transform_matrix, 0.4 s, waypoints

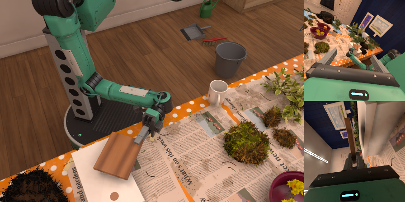R 455 -506 141, -18 -98 -1, -1 1 -100, 13. L 582 109 500, -2 -98 -21, -93 -6 36, 110. Camera 634 -929 888, -19 63 -75, 96 29 0
right matrix: -0.983 -0.009 -0.183 0.455 0.183 0.007 -0.983 -0.506 0.010 -1.000 -0.006 0.141; gripper: 0.013
left matrix: 0.367 -0.930 -0.021 0.582 -0.206 -0.060 -0.977 0.109 0.907 0.363 -0.214 0.500; gripper: 0.110

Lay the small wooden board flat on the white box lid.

right matrix: -0.966 -0.008 -0.258 0.451 0.258 0.009 -0.966 -0.552 0.010 -1.000 -0.007 0.126; gripper: 0.000
left matrix: 0.366 -0.930 -0.021 0.582 -0.207 -0.059 -0.977 0.109 0.907 0.362 -0.214 0.500
